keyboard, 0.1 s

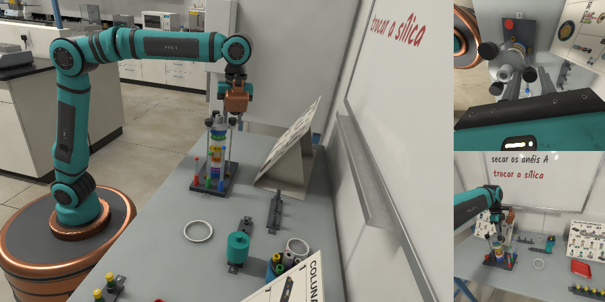R 43 341 834, 0 100 1, 100 0 3, 36. Camera 588, 3 49 87, 100 -7 0

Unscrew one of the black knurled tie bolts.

> s1 e11
